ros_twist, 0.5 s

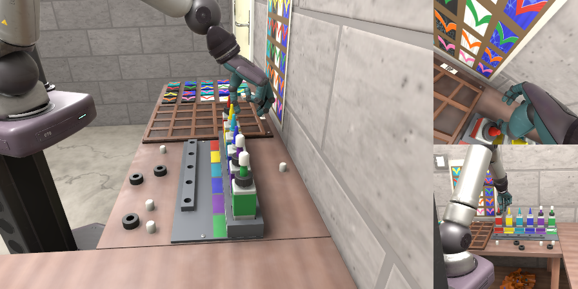R 626 150 104, -8 -2 -100, 95 29 -8, 39, tips 14 22 123, 24 76 125, 7 76 125, -10 41 67, -21 39 60. Base. Camera 797 -509 370, -32 82 -47, 94 34 -4

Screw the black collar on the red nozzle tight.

twist: {linear: {x: -0.057, y: 0.008, z: 0.001}, angular: {x: -0.02, y: -0.08, z: 0.00}}
gripper: {position: 0.048}
thumb: {thumb_x: 0.004, thumb_y: -0.010, thumb_z: 0.001}
index: {index_x: 0.000, index_y: 0.000, index_z: 0.000}
middle: {middle_x: 0.000, middle_y: 0.000, middle_z: 0.000}
ring: {ring_x: 0.000, ring_y: 0.000, ring_z: 0.000}
little: {little_x: 0.000, little_y: 0.000, little_z: 0.000}
cmd_vel: {linear: {x: 0.000, y: 0.000}, angular: {z: -0.002}}
